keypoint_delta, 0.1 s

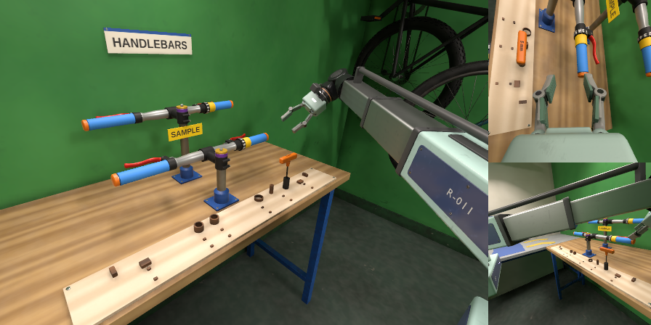R 173 234 862, -75 63 -20, -58 -50 64, 50. Base. Camera 1242, 1 42 91, 100 -3 0

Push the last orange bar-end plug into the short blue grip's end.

done
